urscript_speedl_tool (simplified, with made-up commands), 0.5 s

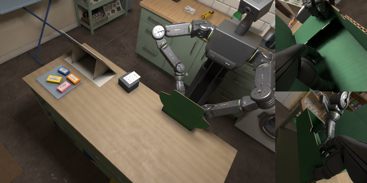R 425 1015 721, -9 95 -29, 24 -26 -93, 39, tips 14 15 104, 18 68 105, 3 66 104, -11 64 102, -23 66 92. L 463 1064 574, -3 100 -4, 89 1 -45, 58, tips 13 -3 104, 17 -73 105, 3 -75 105, -11 -75 102, -24 -77 91. Base. Camera 1918, 9 81 58, 99 -12 0

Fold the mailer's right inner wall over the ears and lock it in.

right: speedl(in_tool([-0.008, -0.024, 0.020, 0.38, 0.00, -0.14]), a=5)
right: rq_move(133)
right: set_thumb([0.000, -0.006, 0.000])
right: set_index([0.000, 0.000, 0.000])
right: set_middle([0.000, 0.000, 0.000])
right: set_ring([0.002, 0.001, 0.000])
right: set_little([0.000, -0.002, 0.000])
left: speedl(in_tool([-0.001, 0.001, 0.000, 0.00, 0.00, 0.00]), a=5)
left: rq_move(74)
left: set_thumb([-0.001, 0.003, 0.000])
left: set_index([0.000, 0.000, 0.000])
left: set_middle([0.000, 0.000, 0.000])
left: set_ring([0.000, 0.000, 0.000])
left: set_little([0.000, 0.000, 0.000])
set_base([0.000, 0.000, 0.000])
